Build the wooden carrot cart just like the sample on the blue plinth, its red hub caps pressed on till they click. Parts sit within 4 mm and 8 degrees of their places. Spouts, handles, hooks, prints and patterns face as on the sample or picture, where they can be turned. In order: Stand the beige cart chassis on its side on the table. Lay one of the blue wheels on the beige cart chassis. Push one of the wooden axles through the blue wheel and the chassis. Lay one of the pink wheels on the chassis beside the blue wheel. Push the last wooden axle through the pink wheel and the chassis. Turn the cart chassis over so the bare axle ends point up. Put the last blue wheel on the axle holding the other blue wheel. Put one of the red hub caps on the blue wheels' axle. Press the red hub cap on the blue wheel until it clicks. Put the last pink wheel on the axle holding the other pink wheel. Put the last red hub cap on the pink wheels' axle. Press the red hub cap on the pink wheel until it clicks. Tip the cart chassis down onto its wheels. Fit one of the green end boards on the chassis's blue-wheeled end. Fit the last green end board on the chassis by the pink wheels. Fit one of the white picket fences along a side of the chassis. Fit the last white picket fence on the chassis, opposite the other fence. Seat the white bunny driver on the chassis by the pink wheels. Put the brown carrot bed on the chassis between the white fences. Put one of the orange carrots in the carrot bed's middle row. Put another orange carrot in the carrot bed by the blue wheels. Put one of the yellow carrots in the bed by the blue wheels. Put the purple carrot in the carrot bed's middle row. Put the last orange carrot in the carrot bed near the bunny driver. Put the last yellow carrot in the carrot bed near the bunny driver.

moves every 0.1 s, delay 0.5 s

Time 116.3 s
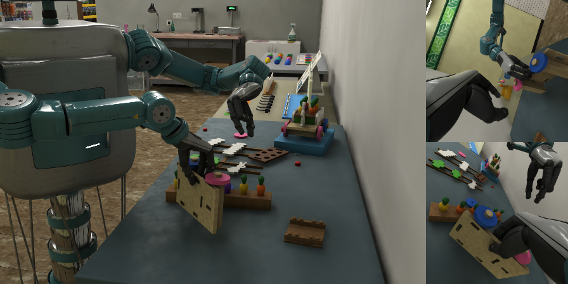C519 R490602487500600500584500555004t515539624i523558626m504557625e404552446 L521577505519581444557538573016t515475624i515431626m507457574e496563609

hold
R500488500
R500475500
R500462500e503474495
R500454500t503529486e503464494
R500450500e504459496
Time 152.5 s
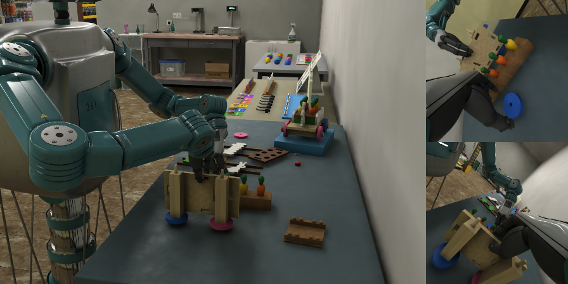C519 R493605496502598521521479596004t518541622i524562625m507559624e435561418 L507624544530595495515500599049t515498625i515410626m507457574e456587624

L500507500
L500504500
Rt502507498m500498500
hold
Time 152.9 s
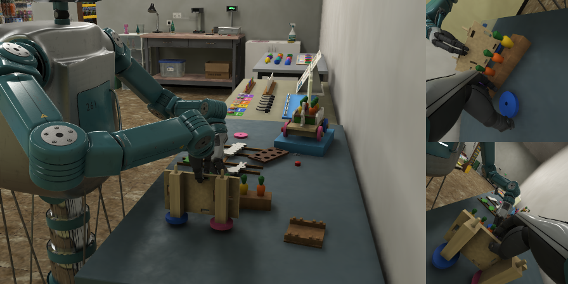C519 R493605496502598521521479596004t518541622i524562625m507559624e435561418 L507629544530595495515500599049t515497625i515410626m507457574e455588624

Lt500498500i500502500
Lt501493500i501507500m500500498
Lt501487500i501513500m500500497
Lt501487500i501513500m500500497
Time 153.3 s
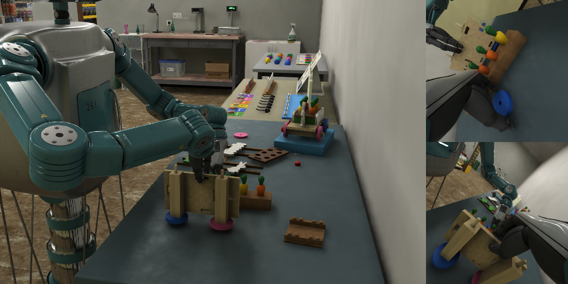C519 R493605496502598521521479596005t518541622i524562625m507559624e435561418 L507632544530595495515500599049t515498625i515410626m507457574e454589624

Lt501487499i501512499m500500497
Lt501487498i501513498m500500497
Lm500500497
Lt501487498i501514498m500500497
Lt501487499m500500497
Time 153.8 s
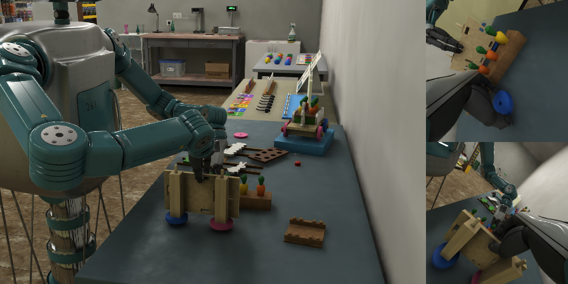C519 R493605496502598521521479596005t518541622i524562626m507560625e435561418 L507632544530595495515500599036t515489625i516419626m507456571e454589624

Lm500500497
L500497500
L500490500m500499498
L498479499
L494469498
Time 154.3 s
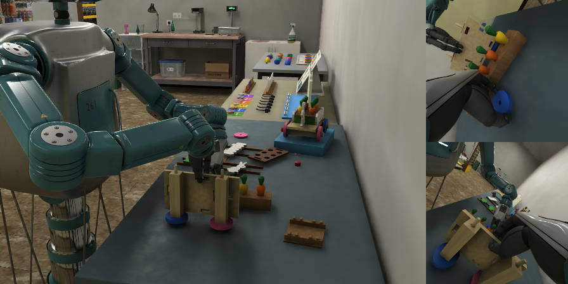C519 R493605496502598521521479596005t518541622i524562626m507560625e435561418 L507632544530595495515500599035t515488624i515419625m507456567e454589624

L487462496500501499500
L480457494
L476455492500501500500
L475454492500502501500
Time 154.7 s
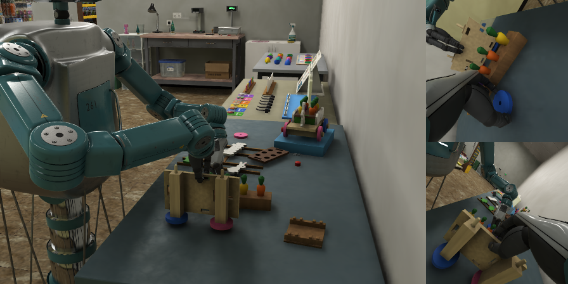C519 R493605496502598521521479596005t518541622i524562626m507560625e435561418 L507630544530595495515500599035t515488624i516420625m507456564e455588624

L474455491e512494493
L473455490499502501500e514494488
L472461484499503500500
L470470475500504500500
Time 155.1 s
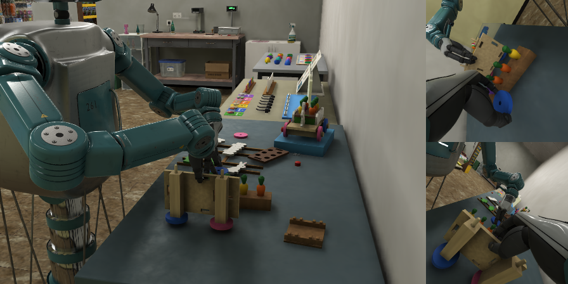C519 R493605496502598521521479596005t518541622i524562626m507560625e435561418 L501613542531595495516500599035t515488624i516420625m507455563e458585626

L469482466500505501500
L469492460499505501500
L471498456499505500500
L472499455499506500500
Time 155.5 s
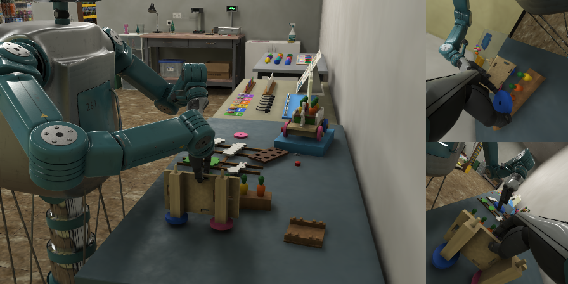C519 R493605496502598521521479596005t518541622i524562626m507560625e435561418 L491596538530595494518501598035t515488624i516420625m507455563e462583623

L482500454499506500500
L499499453499506500500e511488464
L511502458499505500500e511485473
L514507469499504500500
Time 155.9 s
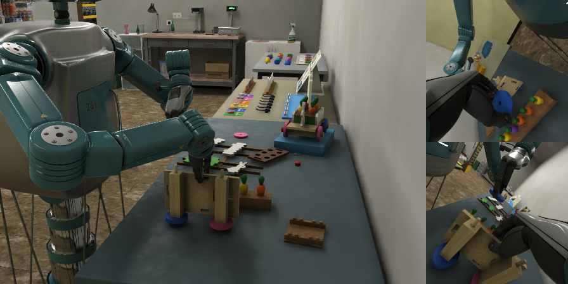C519 R493605496502598521521479596005t518541622i524562626m507560625e435561418 L477588523530595491525501597035t515488624i516420625m507455563e470583604

L511509481
L506508492
L502505499499500500500
hold
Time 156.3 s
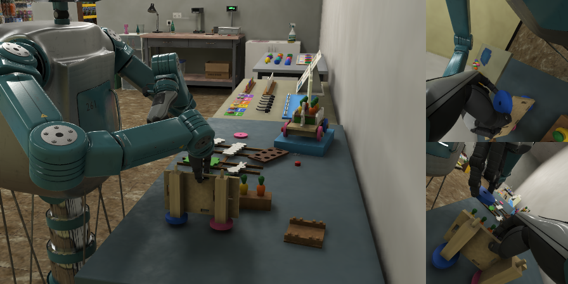C519 R493605496502598521521479596005t518541622i524562626m507560625e435560418 L472587503529595488533502594035t515488624i516420625m507455563e474579589

hold
hold
hold
hold
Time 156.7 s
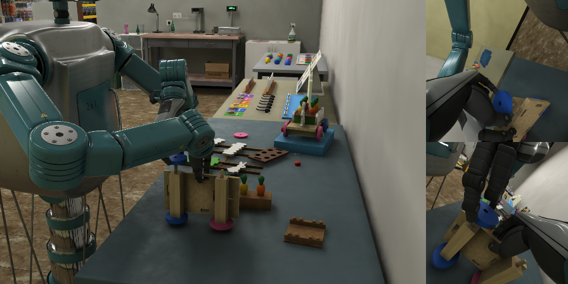C519 R493605496502598521521479596005t518541622i524562626m507560625e435561418 L476590496529595487535502594035t515488624i516420625m507455563e474579586

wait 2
L500502500
L500503500499500500500
L500505500
L500505500499500500500
L500506499
L500508500
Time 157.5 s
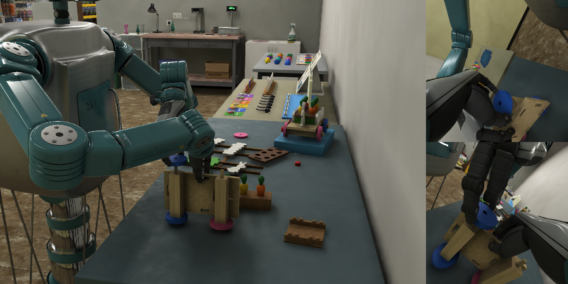C519 R493605496502598521521479596005t518541622i524562626m507560625e435561418 L476591496529595487535503594035t515488624i516420625m507455563e473580586

L500510500
L500511500
L500509499
L500506500
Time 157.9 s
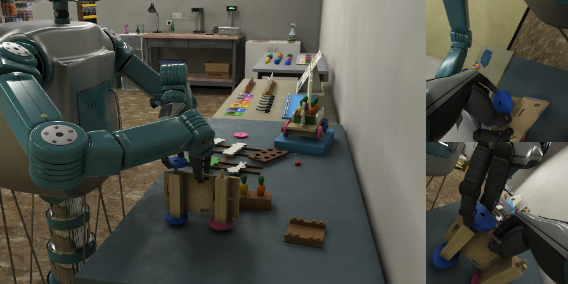C519 R493605496502598521521479596005t518541622i524562626m507560625e435561418 L476593496529595485535504593035t515488624i516420625m507455563e472581588

L500502500
hold
hold
hold
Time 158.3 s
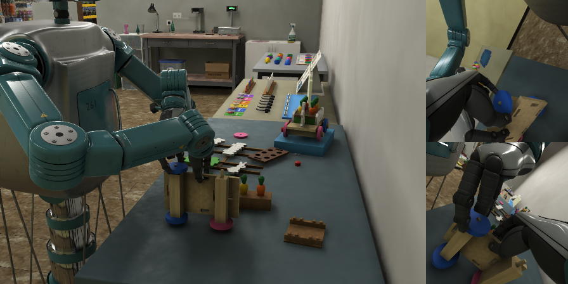C519 R493605496502598521521479596005t518541622i524562626m507560625e435561418 L476597496529595485535504594035t515488624i516420625m507455563e471583589

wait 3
Lt500493500i500506500
Lt499500500i500501500
Lt500501500i500499500
Lt500501500i500499500
Lt500502500i500498500
Lt500503500i500497500
Lt501507500i500493500m500501504
Lt501505500m500500506
Lm500500506
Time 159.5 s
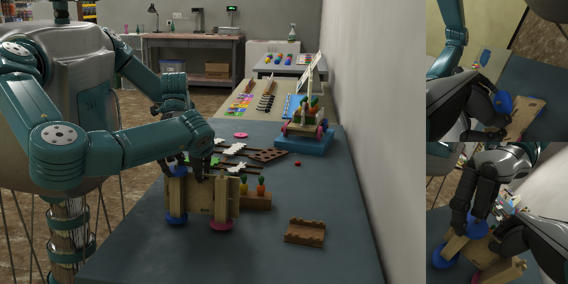C519 R493605496502598521521479596005t518541622i524562626m507560625e435561418 L476598496529595485535504593038t515490624i515418625m507455563e471583589

Lm500500506
Lm500501505
Rt501506497i498494498m499497498
L499497500
L497491502
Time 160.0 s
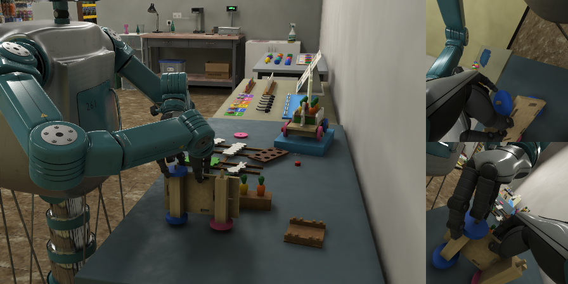C519 R493605496502598521521479596005t518541622i524562626m507560625e435561418 L476598496529595485535504593047t515496625i515411625m507456568e471583589

L495482503
L493474504
L494470510499498501500t500495500i500506500
L496471520499495503500t500489500i500512500
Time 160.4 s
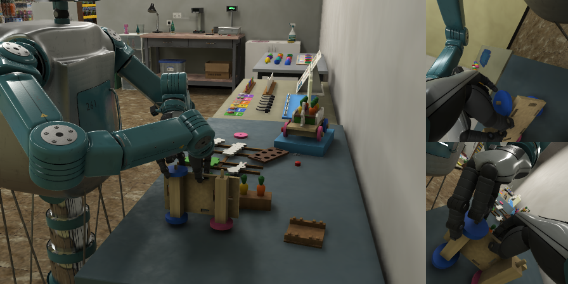C519 R493605496502598521521479596005t518541622i523562625m506559624e435561418 L476598496529595485535504594047t516496624i515411625m507457574e471583589

L499482532499492506500t500489500i500512500
L503497543498489508500t500490500i500512500
L506508551498486509500t500491500i500505500
L507512553498486510500t500491500i500505500
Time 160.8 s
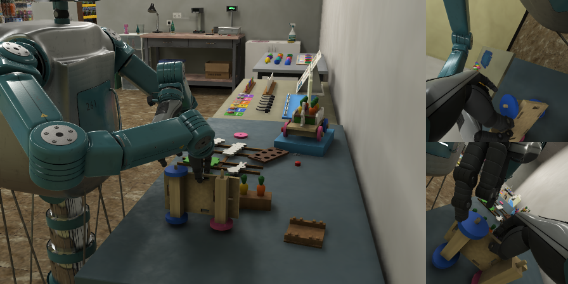C519 R493605496502598521521479596005t518541622i523562625m506559624e435561418 L474589498529595485535504594047t516496624i515411625m507457574e473581588

L507512553498486510500t500501500i500503500e474510556
L507512552498486509500t500497499i500509499m500500499
L506512552498485509500t499500500i500501500m499500501
Rt500507498i500495499m500497500 L507511553498485510500t500494499i500503499m499500500
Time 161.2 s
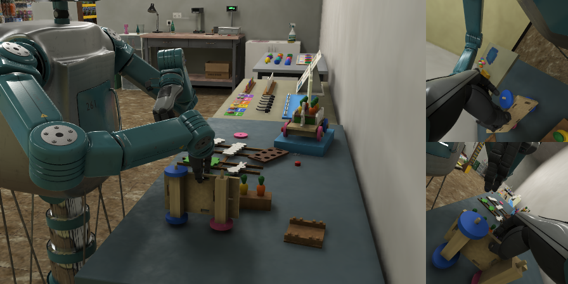C519 R493605496502598521521479596005t518541622i523562625m506559624e435561418 L473584513522596486522509597027t516483625i515426625m507457574e473580597

L507511553498486510500t500499500i500498500m500500501
L507512553498486509500t500498500i500502500e456479552
L506512553498486509500t500495499i500506499m500500498e454473548
L506512553498486510500t500500501i500498500m500499500e455467543
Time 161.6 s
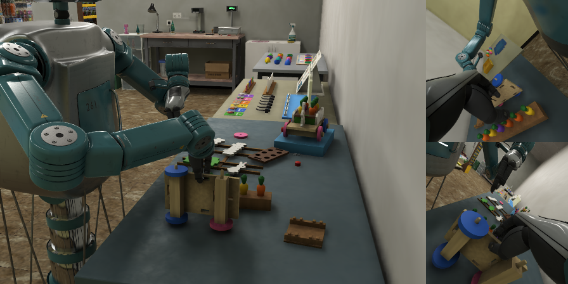C519 R493605496502598521521479596005t518541622i523562625m506559624e435561418 L476589535512598485499515599019t515479624i515433625m507457573e462584621

L507512553498485510500t500501501e457466535
L507512553498485509500e458475523
L507512553499486509500t500501500m500500501e459491512
L506513554499486509500
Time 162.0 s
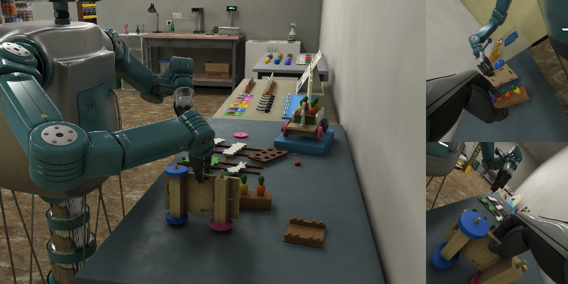C519 R493605496502598521521479596005t517541622i523562626m506559625e435561418 L478594557501599483476517596016t515476624i516433625m506457574e444578645

L506513554499485508500
L505513554501485506500
L505512553503484504500
L505512553504484502500
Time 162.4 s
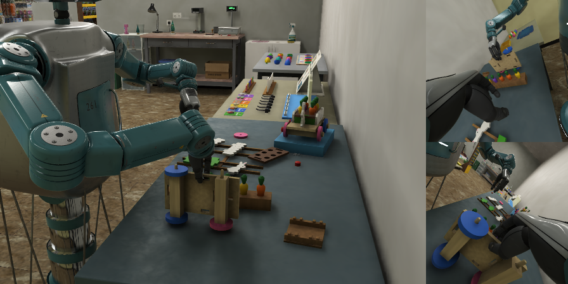C519 R493605496502598521521479596005t517541622i523562626m506559625e435561418 L480599582490597478452515587018t515476625i516430625m506456574e421565660

L504513553505484501500
L504513553506484501500
L504513552506484501500
L505512552506484500500
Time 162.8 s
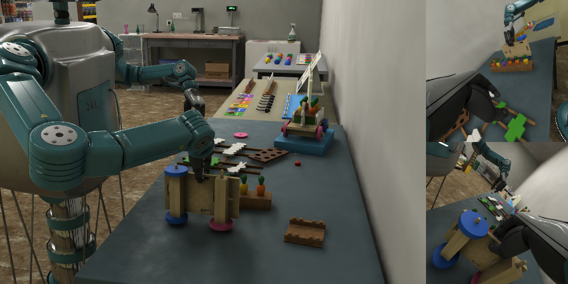C519 R493605496502598521521479596005t517541622i523562626m506559625e435561418 L482603602487596475436511576018t515476625i516430625m506456575e410568659

L505512552505484500500e491498499
L504512552505484500500
L505512552506485500500
L505512552506485500500
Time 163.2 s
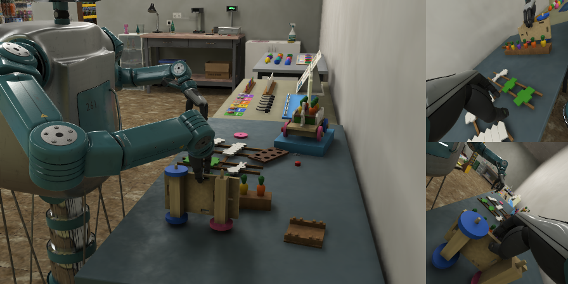C519 R493605496502598521521479596005t517541622i523562626m506559625e435561418 L484608624491597479420506559018t515476625i516430625m506456575e401570657

L505511552506484500500
L505511551505484500500
L506511551505484500500
L506511552506484500500
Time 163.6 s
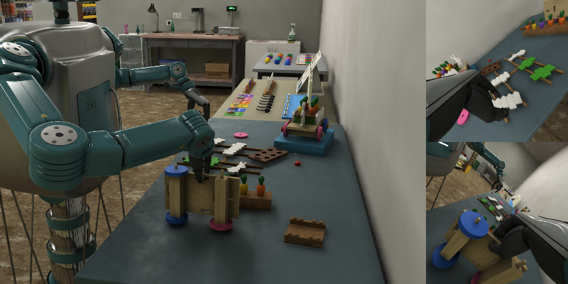C519 R493605496502598521521479596005t517541622i523562626m506559625e435561418 L486614650496599485407502537018t515476625i516430625m506456575e397570656

L506511552506484499500
L505511552506484499500
L504510543505487500500
L504507529503491500500
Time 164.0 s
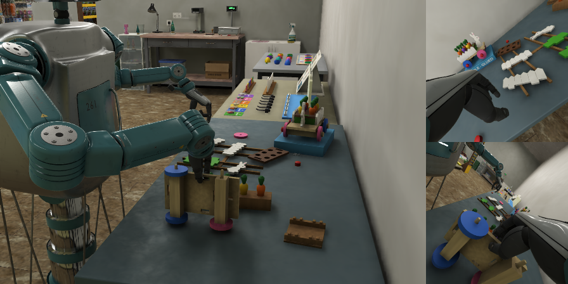C519 R493605496502598521521479596005t517541622i523562626m506559625e435561418 L488618669498599490402500518018t515476625i516430625m506456575e398570656

L503504515502495500500
L501501506
L500500501
hold
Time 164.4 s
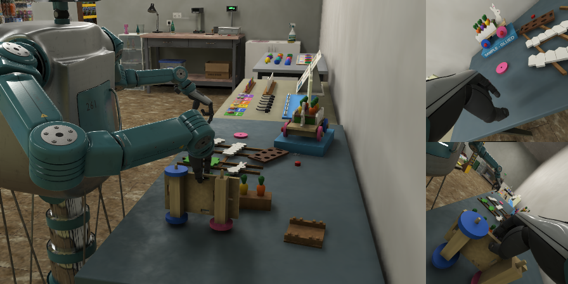C519 R493605496502598521521479596005t517541622i523562626m506559625e435561418 L490622691500600497400500495018t515476625i516430625m506456575e404570657

hold
hold
hold
hold
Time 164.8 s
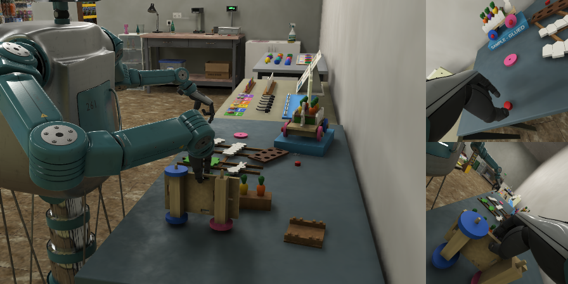C519 R493605496502598521521479596005t517541622i523562626m506559625e435561418 L490624697500600499401500489018t515476625i516430625m506456575e407569658

L500507500e500498501
L500514500e502502499
L500518500e504505498
L501518500
L500513500
L500507500
L500503500
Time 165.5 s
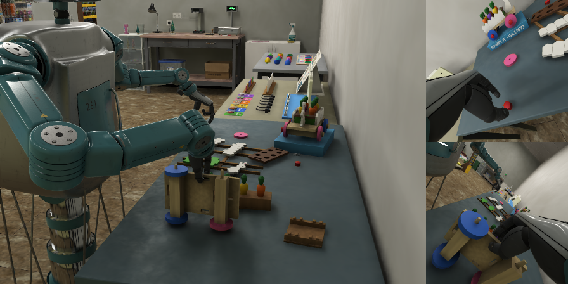C519 R493605496502598521521479596005t517541622i523562626m506559625e435561418 L490626697500600500401500489018t515476625i516430625m506456575e407569658

hold
hold
Lt500494500i499503501
hold
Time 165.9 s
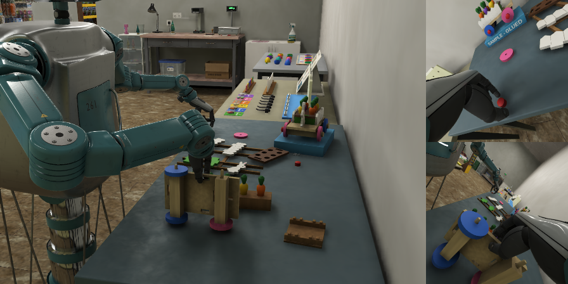C519 R493605496502598521521479596005t517541622i523562626m506559625e435561418 L491632697500600499401500489018t515476625i516430625m506456575e409571657

Lt500494500i500505500
Lt500495500i500507500
Lt500495500i501507500
Lt500495500i501507500
Lt500498499i501504499
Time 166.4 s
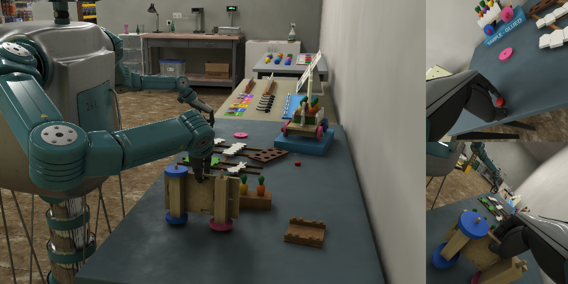C519 R493605496502598521521479596005t517541622i523562626m506559625e435561418 L490632697500600500401500489015t515474625i515431626m506456574e409572657

Lt501494498i501508498m500500498
Lt501490496i501511496m500500497
Lt501488496i501511496m500500497
Li502512496m500500497
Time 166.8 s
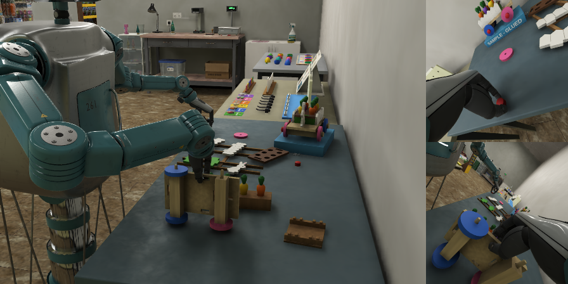C519 R493605496502598521521479596005t517541622i523562626m506559625e435561418 L491632697500600500401500489007t515468625i515437627m506456575e409572657

Lt501488497m500500497
Lt501489497m500500497
Lm500500497
hold
